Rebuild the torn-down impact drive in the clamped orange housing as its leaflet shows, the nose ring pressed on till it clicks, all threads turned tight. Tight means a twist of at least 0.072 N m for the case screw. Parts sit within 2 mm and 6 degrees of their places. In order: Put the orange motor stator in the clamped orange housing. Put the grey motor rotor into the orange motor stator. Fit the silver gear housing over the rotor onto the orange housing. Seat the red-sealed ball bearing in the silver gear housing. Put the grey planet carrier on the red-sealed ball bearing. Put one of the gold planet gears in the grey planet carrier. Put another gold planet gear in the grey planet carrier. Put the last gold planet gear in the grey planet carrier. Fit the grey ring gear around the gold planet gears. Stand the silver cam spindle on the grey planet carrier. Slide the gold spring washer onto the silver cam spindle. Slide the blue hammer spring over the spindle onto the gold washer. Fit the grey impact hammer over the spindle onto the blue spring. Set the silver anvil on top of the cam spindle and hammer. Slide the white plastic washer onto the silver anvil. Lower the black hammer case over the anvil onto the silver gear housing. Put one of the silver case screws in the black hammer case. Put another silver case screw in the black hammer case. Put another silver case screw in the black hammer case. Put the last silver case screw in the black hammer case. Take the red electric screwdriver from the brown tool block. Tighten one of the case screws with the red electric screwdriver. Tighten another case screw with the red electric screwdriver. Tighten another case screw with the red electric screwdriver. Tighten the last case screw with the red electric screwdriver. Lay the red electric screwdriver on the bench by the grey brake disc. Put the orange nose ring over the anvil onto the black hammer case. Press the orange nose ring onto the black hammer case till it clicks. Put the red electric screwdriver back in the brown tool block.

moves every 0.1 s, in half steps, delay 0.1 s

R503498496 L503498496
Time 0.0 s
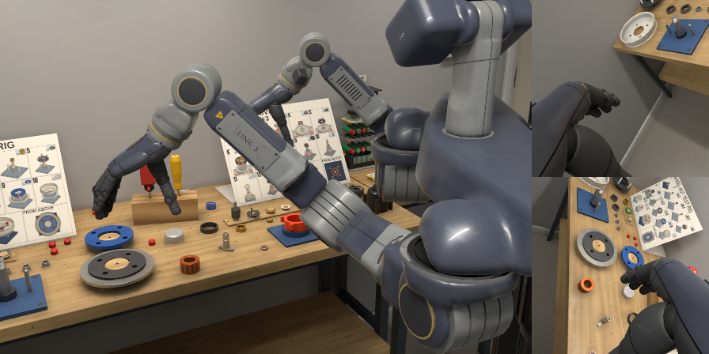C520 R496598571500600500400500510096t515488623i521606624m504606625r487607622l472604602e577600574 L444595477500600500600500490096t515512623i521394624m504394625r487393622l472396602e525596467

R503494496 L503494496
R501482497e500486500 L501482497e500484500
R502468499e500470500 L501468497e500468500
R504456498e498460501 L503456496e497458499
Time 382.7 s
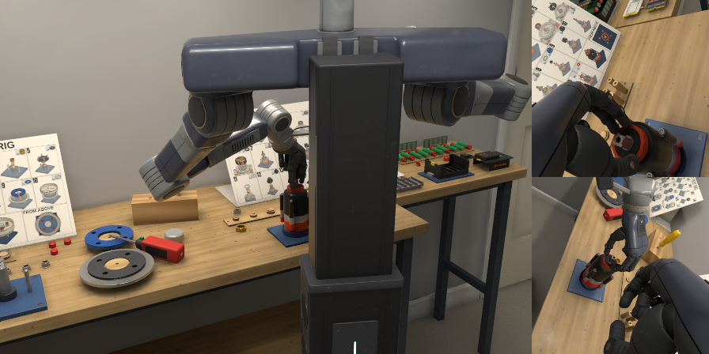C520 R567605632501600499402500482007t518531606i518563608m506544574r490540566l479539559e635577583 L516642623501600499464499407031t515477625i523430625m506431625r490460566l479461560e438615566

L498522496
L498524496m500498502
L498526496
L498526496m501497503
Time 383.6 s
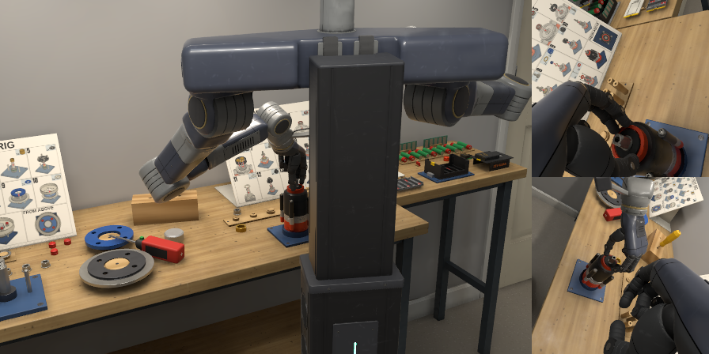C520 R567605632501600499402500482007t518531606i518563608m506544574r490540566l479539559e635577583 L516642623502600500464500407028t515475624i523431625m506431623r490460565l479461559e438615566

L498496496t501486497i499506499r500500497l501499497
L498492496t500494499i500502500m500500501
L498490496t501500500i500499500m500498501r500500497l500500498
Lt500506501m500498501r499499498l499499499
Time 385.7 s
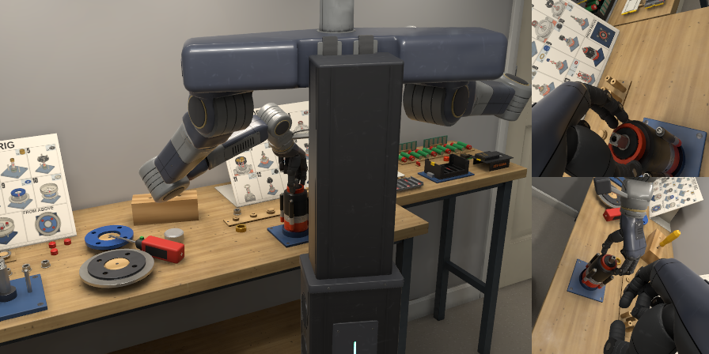C520 R567605632501600499402500482007t518531606i518563608m506544574r490540566l479539559e635577583 L516644623501600498465499407047t515484624i523422626m506422625r490460566l479461560e438615566

Lt500494500m500505500
Lt500499500i500506500m500505500
Lt500499500i500501500m500501500
Lt500497500i500502500r500500499l500500499
Lt500496500r500499498l500500498
hold
Li500501499r500500498l501499498
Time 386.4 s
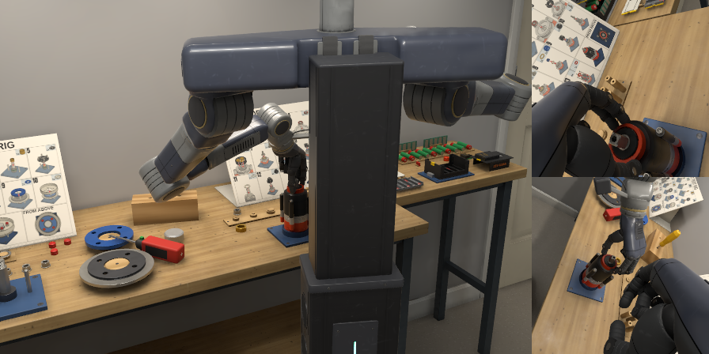C520 R567605632501600499402500482007t518531606i518563608m506544574r490540566l479539559e635577583 L516644623501600498465499407042t515483624i524426626m506425625r490459564l478461558e438615566

hold
L499498498
L499496498
L499494498
L499492498
hold
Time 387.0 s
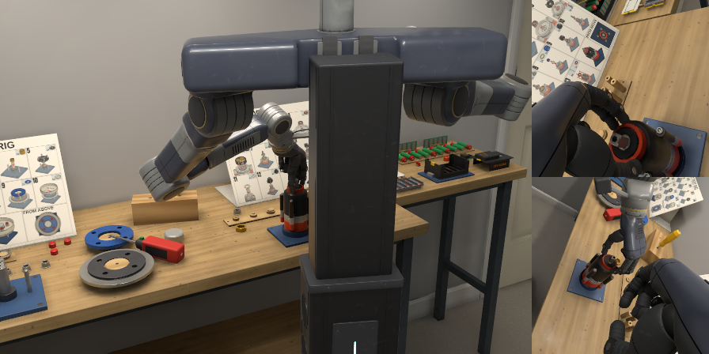C520 R567605632501600499402500482007t518531606i518563608m506544574r490540566l479539559e635577583 L516643623501600498465499407042t515483625i524426625m506425625r490460563l479460557e438615566

Li500502500m500502499
Li500502500
Lt500497500
Lt500498500
Lt500499500i499500500m500500501
Lt500501500i500499500m500499500
Lt500503500i500497500m500497500
Lt500504500i500496500m500496500
Lt500505500i500495500m500495500
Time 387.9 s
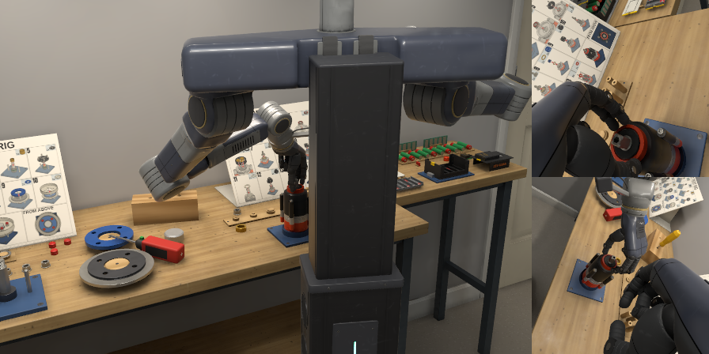C520 R567605632501600499402500482007t518531606i518563608m506544574r490540566l479539559e635577583 L516643623501600498465499407042t515483625i524426625m506425625r490460563l479460557e438615566

Lt500505500i500493500m500495500r500500501l500500501
Lm500496500r500500502l500500502
hold
Lr500500502l500501501
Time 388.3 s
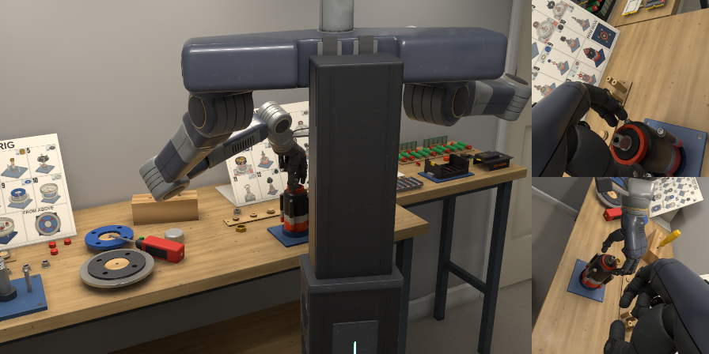C520 R567605632501600499402500482007t518531606i518563608m506544574r490540566l479539559e635577583 L516643623501600498465499407054t515488625i524418625m506419625r491460564l479460558e438615566

Ll500501501
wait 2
L498496496
hold
L499492498
L499486498
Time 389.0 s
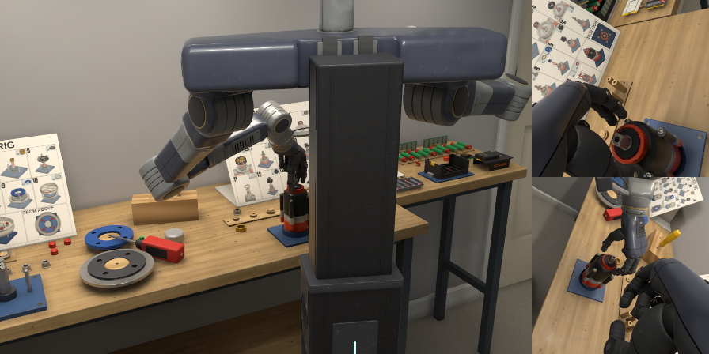C520 R567605632501600499402500482007t518531606i518563608m506544574r490540566l479539559e635577583 L516643623501600498465499407055t515489625i524418625m507418625r491460566l479461559e438615566

L499466498
L498448496
L493436495
L482436492502500504500e487468523
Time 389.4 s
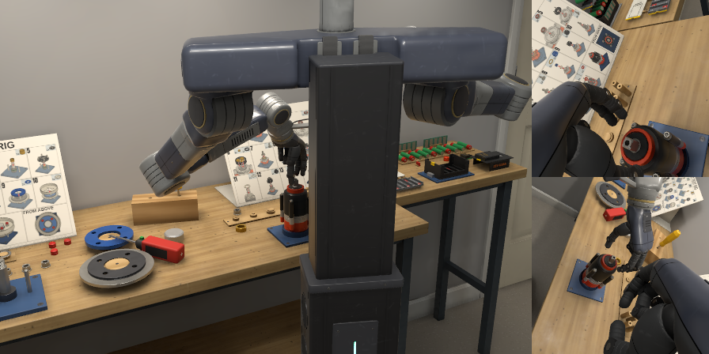C520 R567605632501600499402500482007t518531606i518563608m506544574r490540566l479539559e635577583 L516636623501600498465499407055t515489625i524418625m507418625r491460566l479461559e438612569

L453456478504500507500e468478495
L423480465506502511500e450494459
L407494460505502513500e444504435
L403500457506502515500e445504425
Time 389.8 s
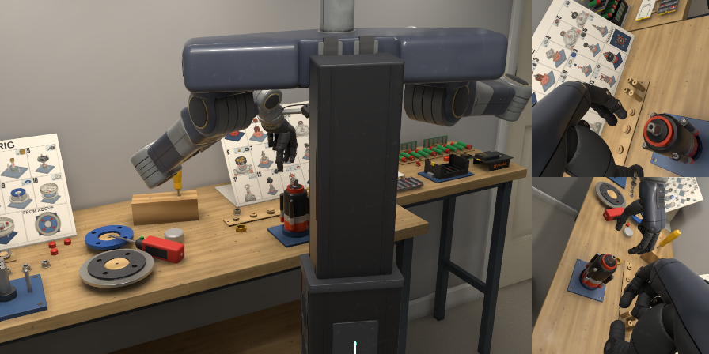C520 R567605632500600499402500482007t518531606i518563608m506544574r490540566l479539559e636577583 L506626619497600501464500407055t515489625i524418625m506418625r491460566l479461559e432608568

L408504457506502515500e447504417
L410508456505502513500e455504406
L411514455503502514500e460502394
L413520454504502516500e467500386
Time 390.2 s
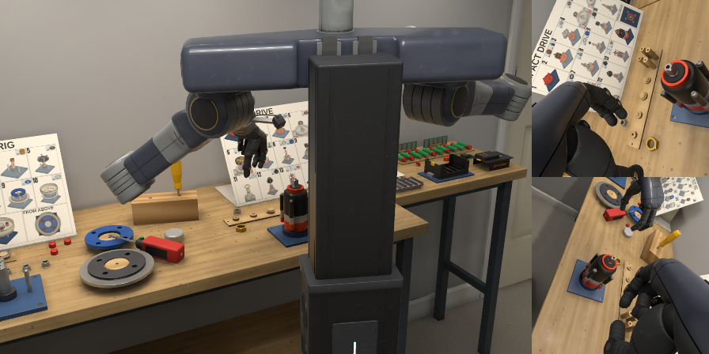C520 R567605632501600499402500482007t518531606i518563608m506544574r490540566l479539559e635577583 L485627611486599506463501407055t515489625i524418625m506418625r491460566l479461559e420609548

L414528452506502515500e477496371
L416534451506502515500e489488360
L418540451506502515500e500478359
L421544452506500515500e497450367
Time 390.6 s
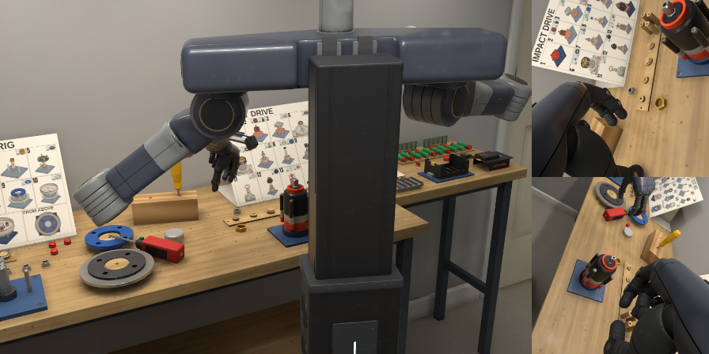C520 R567605632501600499402500482007t518531606i518563608m506544574r490540566l479539559e635577583 L466633601475596511461500408055t515489625i524418625m506418625r491460566l479461559e415608519

L427544454505500513500e483414391
L431544454504500511500e466370425
L436550462505500509500e465366465
L443556475504502507500e478406494
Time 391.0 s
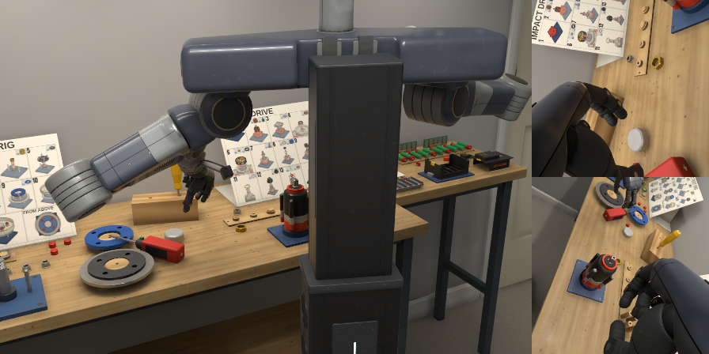C520 R567605632501600499402500482007t518531606i518563608m506544574r490540566l479539559e635577583 L449643591466593515460500408055t515489625i524418625m506418625r491460566l479461559e411590495

L459556488e486456508
L474548498501500502500e491490516
L488528502e494502515
hold
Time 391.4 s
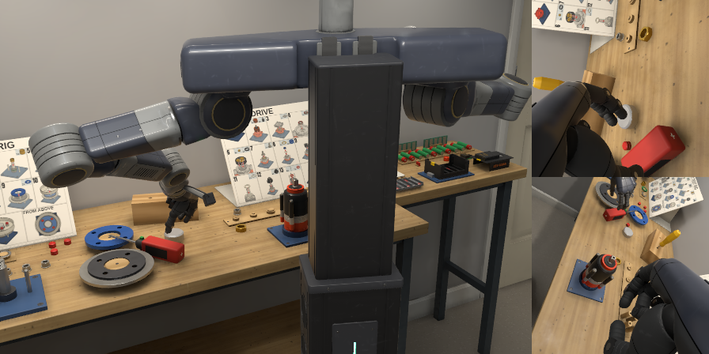C520 R567605632501600499402500482007t518531606i518563608m506544574r490540566l479539559e635577583 L439655588462591517460500409055t515489625i524418625m506418625r491460566l479461559e408577495

L502500499
hold
hold
hold
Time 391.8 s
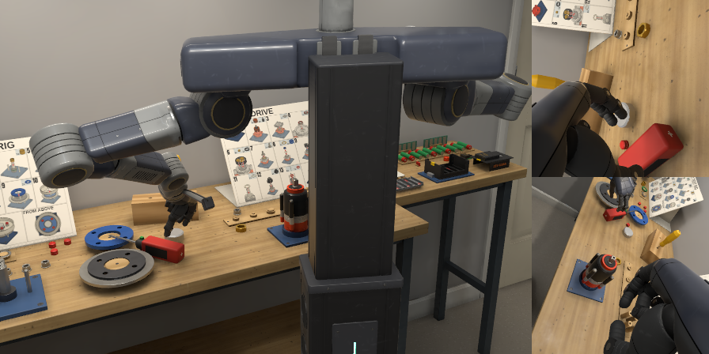C520 R567605632501600499402500482007t518531606i518563608m506544574r490540566l479539559e635577583 L438656588462591517460500408055t515489625i524418625m506418625r491460566l479461559e407577496

hold
L500498500
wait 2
L495518503497498495500
L490536508497496490500
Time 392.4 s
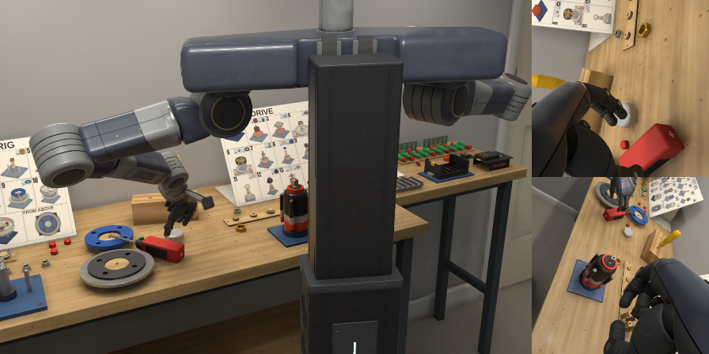C520 R567605632501600499402500482007t518531606i518563608m506544574r490540566l479539559e635577583 L438656589462591517460500408055t515489625i524418625m506418625r491460566l479461559e407577496

L488544511497494490500
L486544508496496493500
L487544505
L486542503
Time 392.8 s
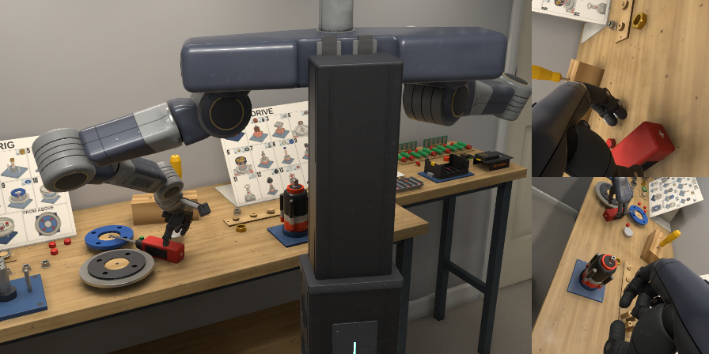C520 R566605632501600499402500482007t518531606i518563608m506544574r490540566l479539559e635577583 L436665591468594513463500407055t515489625i524418625m506418625r491460566l479461559e407581500

L489534501
L492526502
L494514501
hold
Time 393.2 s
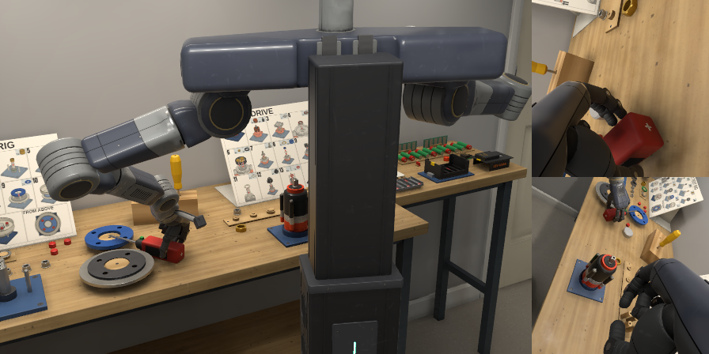C520 R567605632501600499402500482007t518531606i518563608m506544574r490540566l479539559e635577583 L433673592468594513463500407055t515489625i524418625m506418625r491460566l479461559e408586501

hold
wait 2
Lt500496500i500504500m500504500
Lt500495500i500505500m500505500
Lt500495500i500505500m500505500
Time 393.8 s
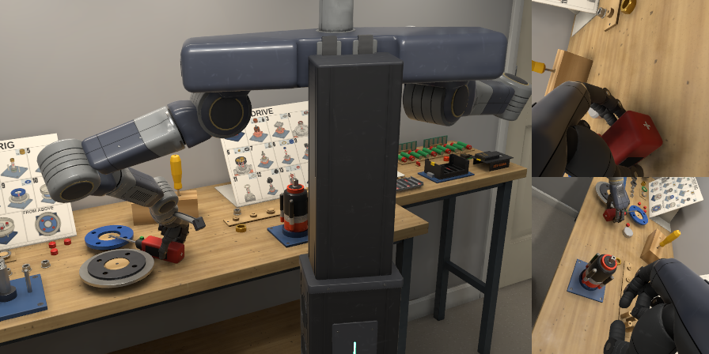C520 R567605632501600499402500482007t518531606i518563608m506544574r490540566l479539559e635577583 L433674592468594513463500407054t515488625i524419625m506419625r491460566l479461559e408586501

Lt500496500i500505500m500505500
Lt500496500i500505500m500504500
Lt500496500i500505500m500504500
Lt500496500i500505500m500504500
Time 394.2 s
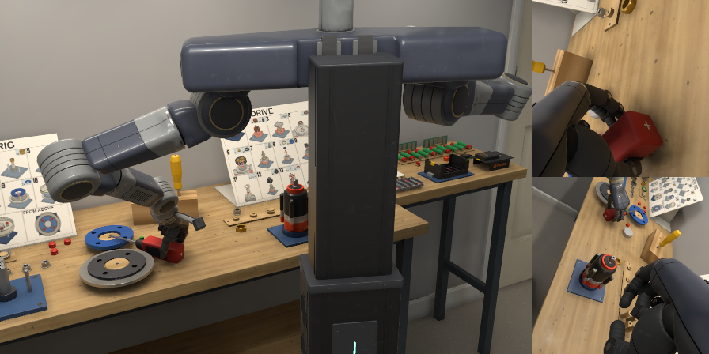C520 R567605632501600499402500482007t518531606i518563608m506544574r490540566l479539559e635577583 L433674592468594513463500407041t515483625i524426625m506426625r491460566l479461559e408586501

Lt500501500i500499500m500505500
Lt501482496i499507498m500507498r500500499l500500499
Lt503464488i498516495m499514494r500500497l500500497
Lt505451479i498523493m499521491l501500497
Lt505454480r500500497
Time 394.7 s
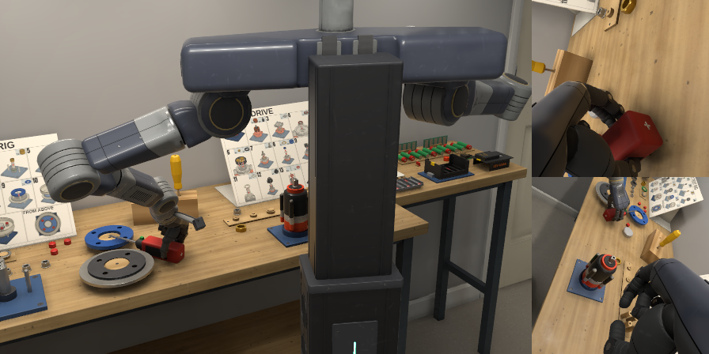C520 R567605632501600499402500482007t518531606i518563608m506544574r490540566l479539559e635577583 L433674592468594513463500407036t515480624i523428625m506428625r491460565l479461558e408586501

Lt505453479i498525492m499523490r499500497l501499498
Ll500500498
L502496499r500500497l500500498
L502488499l500500498
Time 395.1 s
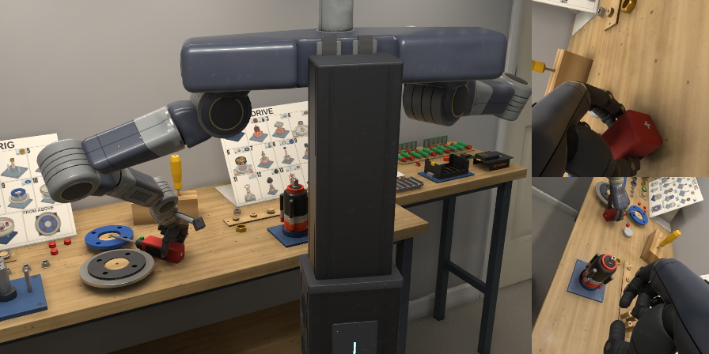C520 R566605632501600499402500482007t518531606i518563608m506544574r490540566l479539559e635577583 L433674592468594513463500407035t515479624i525429625m507429625r490460561l479460555e408586501

L502478499r500499497l500499498
L502466499
L501456497
L503450496r500499498l500499499
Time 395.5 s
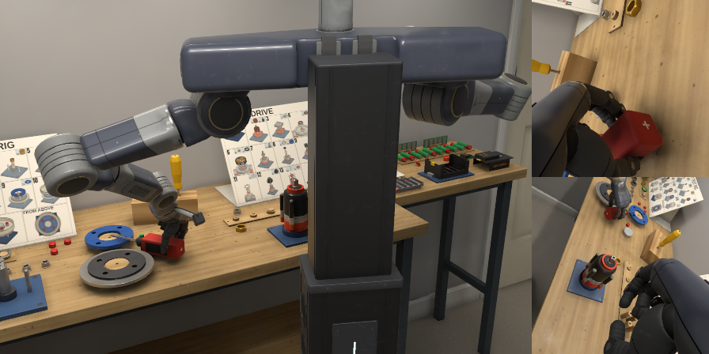C520 R566605632501600499402500482007t518531606i518563608m506544574r490540566l479539559e635577583 L433670592468594513463500407035t515479624i525429625m507428625r490459558l479460553e407583501

L501448497
L502450499
L502456499r499498499l500499499
L501474497
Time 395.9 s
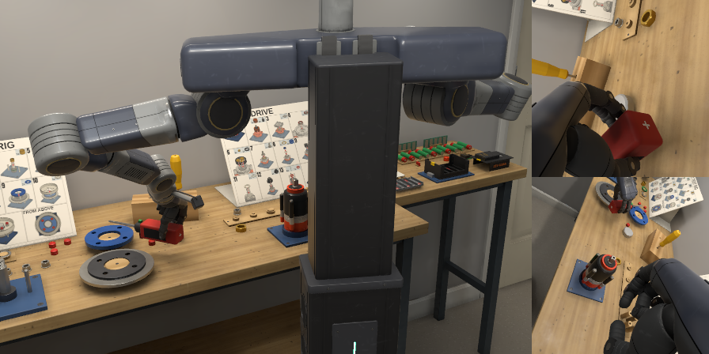C520 R566605632501600499402500482007t518531606i518563608m506544574r490540566l479539559e635577583 L433659592468594513463500407035t515479624i525429625m507428625r490458556l478459552e405573502

hold
hold
hold
hold
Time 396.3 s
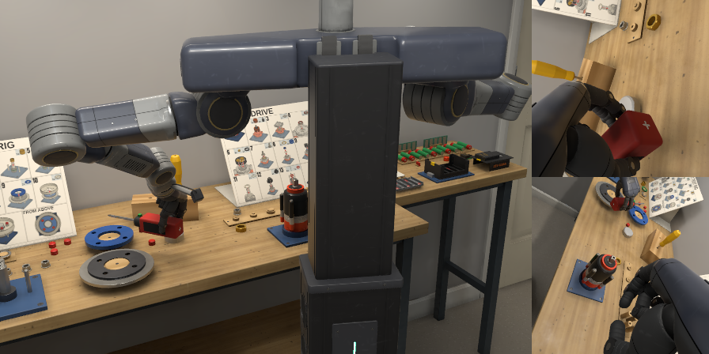C520 R566605632501600499402500482007t518531606i518563608m506544574r490540566l479539559e635577583 L433656592468594513463500407035t515479624i525429625m507428625r489457556l478458551e404570502

L506486515505494493500
L510474531507488484500t507453478
L512466542509484479500
L513462548511482478500
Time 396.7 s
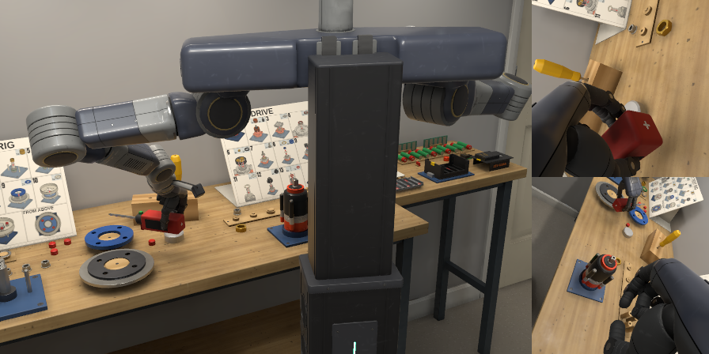C520 R566605632501600499402500482007t518531606i518563608m506544574r490540566l479539559e635577583 L434654595474595514467504406035t515479624i525429625m507428625r489457556l478458551e404570503

L513460548512482475500
L510458547513482474500
L505456547513482474500e497508515
L505458545512482475500e496508518
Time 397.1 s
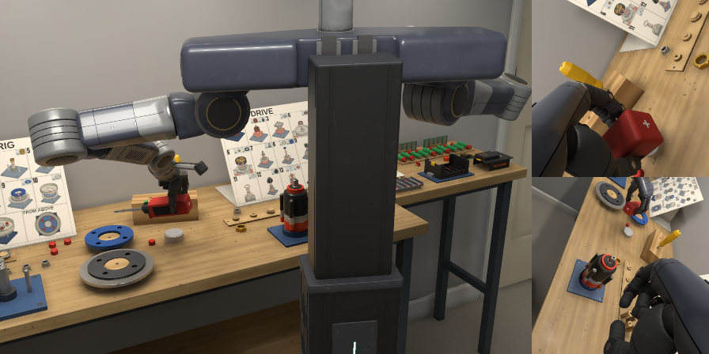C520 R566605632501600499402500482007t518531606i518563608m506544574r490540566l479539559e635577583 L437646607490598519483517403035t517479624i525429625m507429625r489457556l478458551e403572506

L502458545513482477500
L499456544513480477500
L496456543512480475500
L494456540512482475500
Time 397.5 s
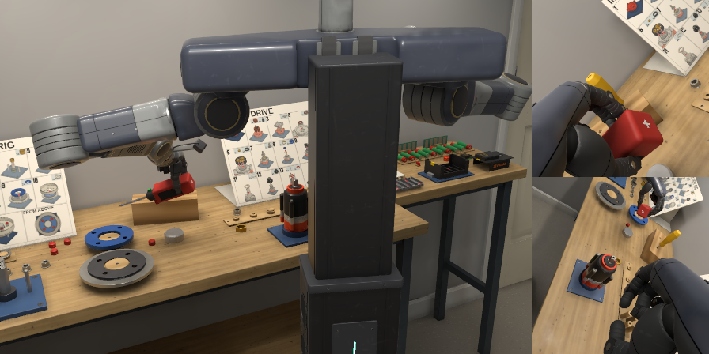C520 R566605632501600499402500482007t518531606i518563608m506544574r490540566l479539559e635577583 L438637618505596527501527404035t517479624i525429625m507429625r489457556l478458551e403576509

L492458539513482474500
L489460538513480474500
L485460535512480475500
L484462534512482475500
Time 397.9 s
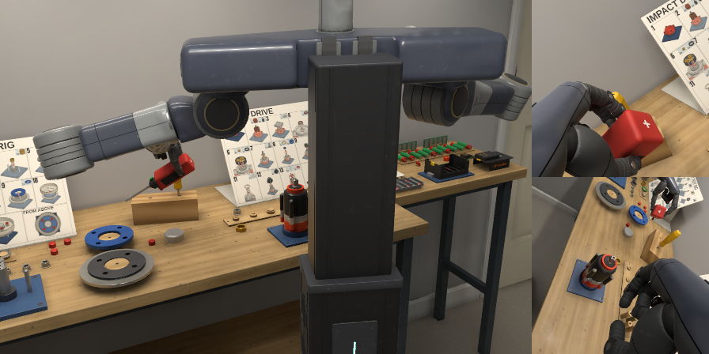C520 R566605632501600499402500482007t518531606i518563608m506544574r490540566l479539559e635577583 L437628627520591537521533408035t517479624i525429625m507429625r489457556l478458551e404581511

L483464532512482475500
L482464530512480475500e508532514
L480466529512480475500
L479470528513482477500
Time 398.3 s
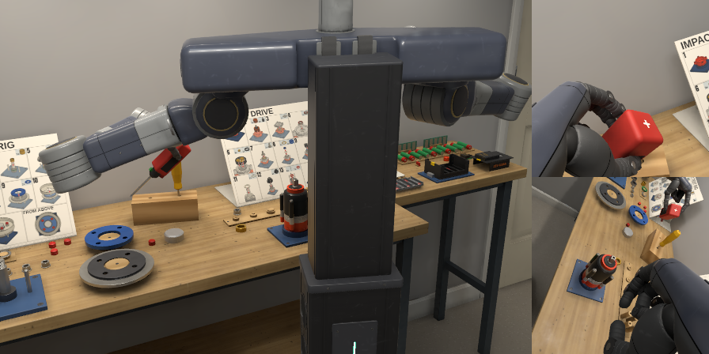C520 R566605632501600499402500482007t518531606i518563608m506544574r490540566l479539559e635577583 L433620636531582548541534415035t517479624i525429625m507429625r489457556l478458551e405588513

L476474527513480477500
L475476525512480475500
L475480521512482475500t504453479i496525492
L474482519513482474500
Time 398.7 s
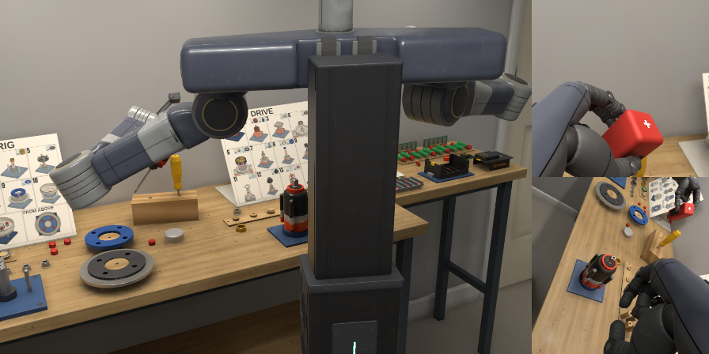C520 R566605632501600499402500482007t518531606i518563608m506544574r490540566l479539559e635577583 L428614643538571560559531426035t517479624i525429625m507429625r489457556l478458551e408597516

L473486517513480474500
L472490515512480475500
L472494515512480475500
L473498513512480475500e528538517
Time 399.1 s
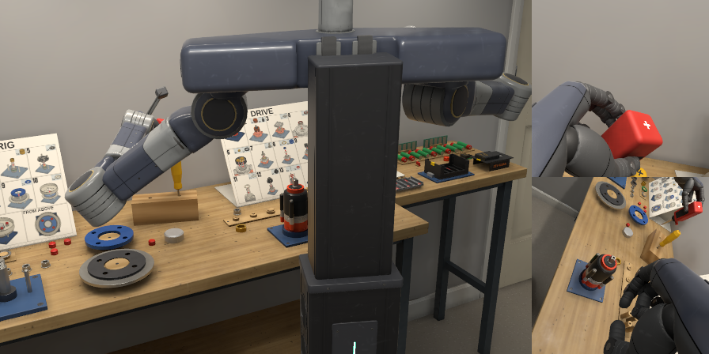C520 R566605632501600499402500482007t518531606i518563608m506544574r490540566l479539559e635577583 L422611648541557571574524438035t515479624i524429625m507429625r489457556l478458551e414607518

L472502511512482475500e529536516
L471504509512482475500e535540517
L473508508512480475500e539542517
L473510506512480475500e539540517
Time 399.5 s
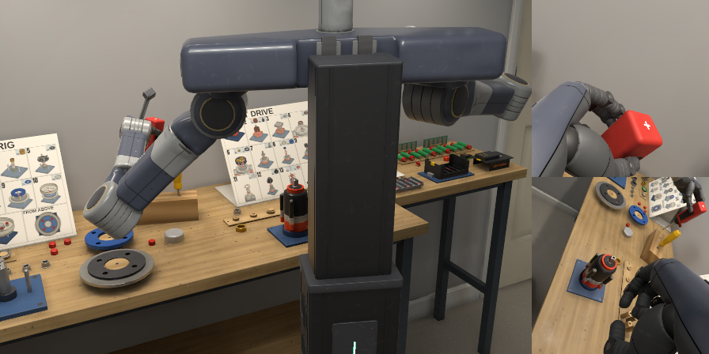C520 R566605632501600499402500482007t518531606i518563608m506544574r490540566l479539559e635577583 L415612652540543581586513451035t515479624i524429625m507428625r489457556l478458551e421616521

L477512504511484478500e536534516
L480510502508486482500
L489504501505492488500
Lt507453479m499524490
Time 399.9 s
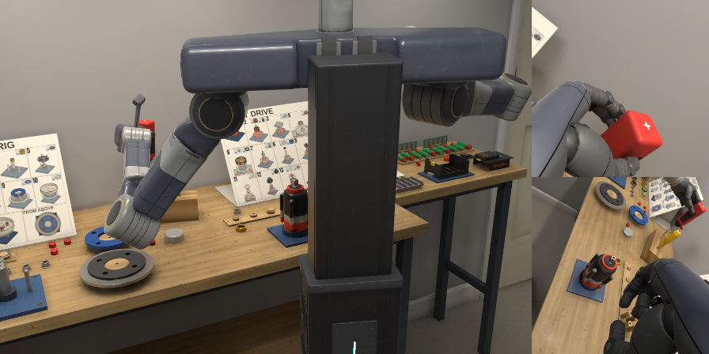C520 R566605632501600499402500482007t518531606i518563608m506544574r490540566l479539559e635577583 L410614654535530589593501463035t514479624i524429625m507428625r489457556l478458551e429624524

hold
hold
hold
hold
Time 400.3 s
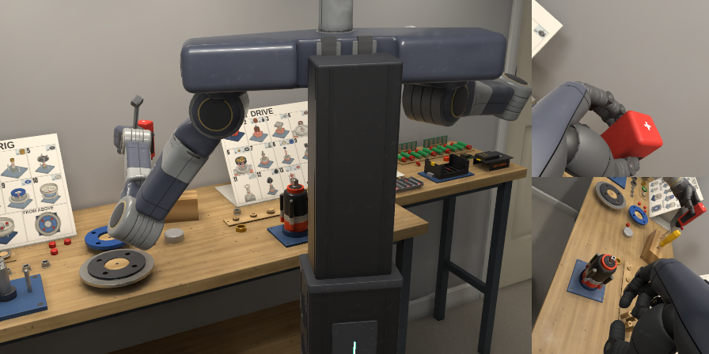C520 R566605632501600499402500482007t518531606i518563608m506544574r490540566l479539559e635577583 L409614654535529589593499464035t515479624i525429625m508428625r489457556l478458551e430624525

L502496495
Lt508453479i496525492
L503496496
hold
hold
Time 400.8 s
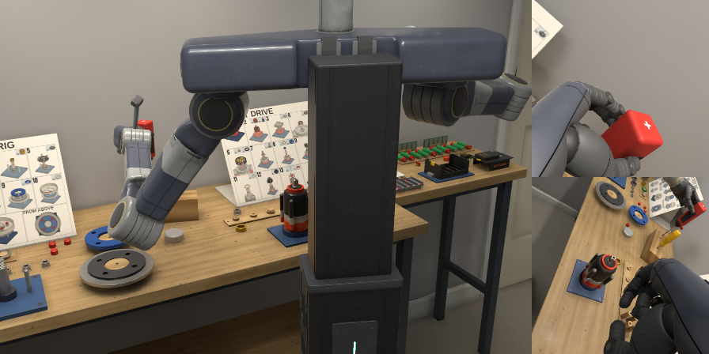C520 R566605632501600499402500482007t518531606i518563608m506544574r490540566l479539559e635577583 L409614653535529589593499464035t516479624i523429625m508429625r489457556l478458551e430624524

L499504494506500499500
L500512491510500497500
L501516493
L500518496
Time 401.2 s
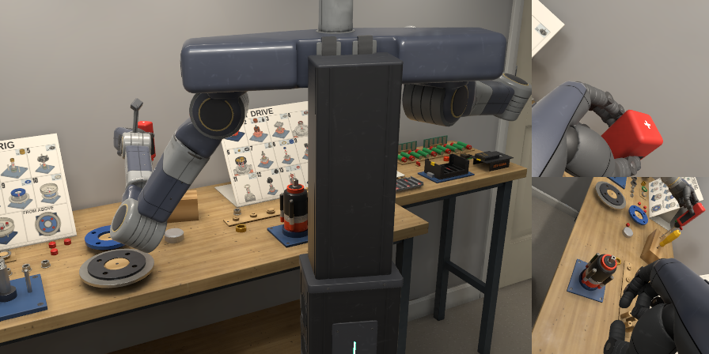C520 R566605632501600499402500482007t518531606i518563608m506544574r490540566l479539559e635577583 L409616653535525590593500464035t516479624i523429625m508429625r489457556l478458551e431625523

L501518497
L501516497
L501508497
hold
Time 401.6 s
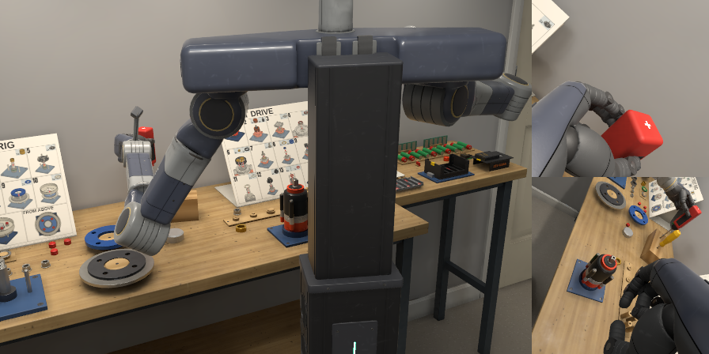C520 R566605632501600499402500482007t518531606i518563608m506544574r490540566l479539559e635577583 L409620653535525590593500464035t516479624i523429625m508429625r489457556l478458551e433626522

hold
L501518497
L502540499
L502548499
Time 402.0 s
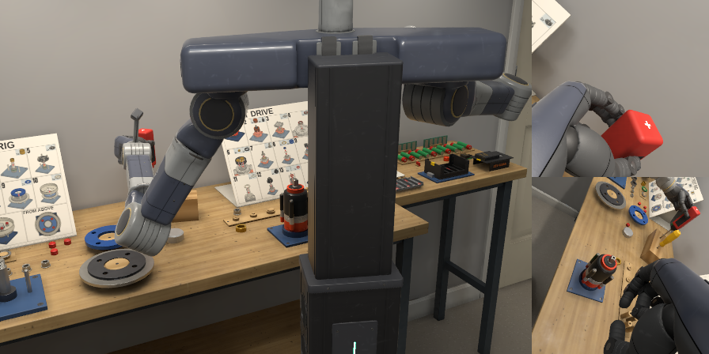C520 R566605632501600499402500482007t518531606i518563608m506544574r490540566l479539559e635577583 L409622653535525590593500464035t516479624i523429625m508429625r489457556l478458551e434627522

L502544499
L501534497
L501522497
hold
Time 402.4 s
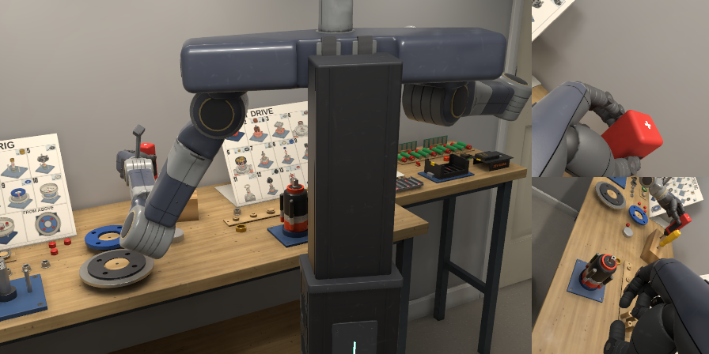C520 R566605632501600499402500482007t518531606i518563608m506544574r490540566l479539559e635577583 L409632653535525590593500464035t516479624i523429625m508429625r489457556l478458551e436628522

L503500496
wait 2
L501498497t505463487i498519495m498518493
Lt502487497i499507499m499507498
Lt500501500i500499500m500499500
Lt500502500i500498500m501498500
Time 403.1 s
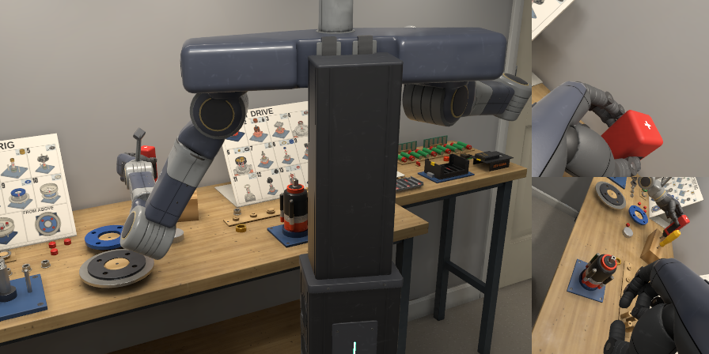C520 R566605632501600499402500482007t518531606i518563608m506544574r490540566l479539559e635577583 L409634653535525590593500464037t516480624i523428625m507428625r489457556l478458551e436628522

Lt500502500i500497500m501497500
Lt501503500i500496500m501496500
Lt500511499i500489500m500489500r500502504l501502503
Lt500516500i500482500m499483500l500501503
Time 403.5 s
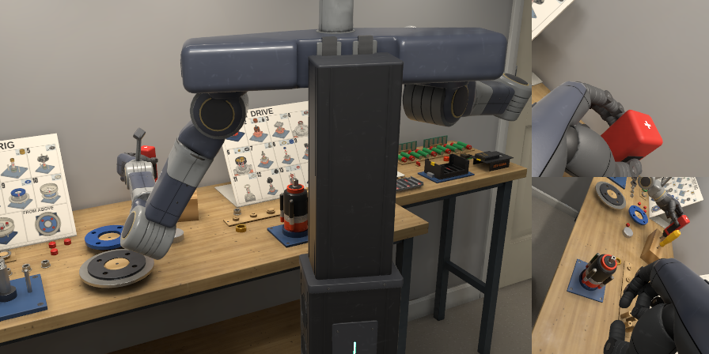C520 R567605632501600499402500482007t518531606i518563608m506544574r490540566l479539559e635577583 L409633653535525590593500464045t516484624i523423625m508423625r489457556l478458551e436628522

Lt499512500i500488500m498488500r500502507l501502505
L501500497i500495500r500500504l500501503
L501498497498500501500t500501500r500500504
L501492497489500506500l500500502
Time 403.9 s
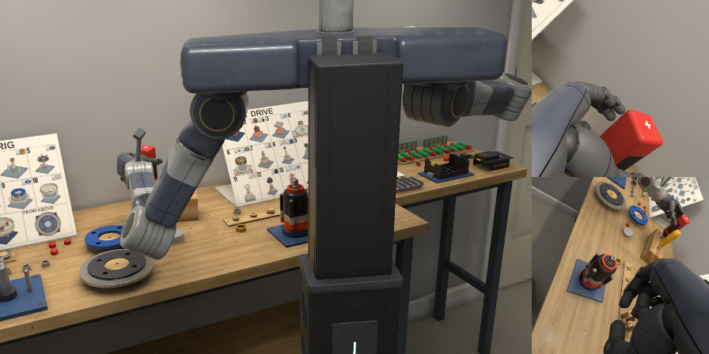C520 R567605632501600499402500482007t518531606i518563608m506544574r490540566l479539559e635577583 L409634653535525590593500464073t515497624i523409626m506409625r490459563l478460556e436628522

L502486495478500510500t500499500r500500502e483488507
L501484493472502511500r500500502l501500502e471480509
L501482493470502512500e465476515
L502482495467500511500r500501501l501500501
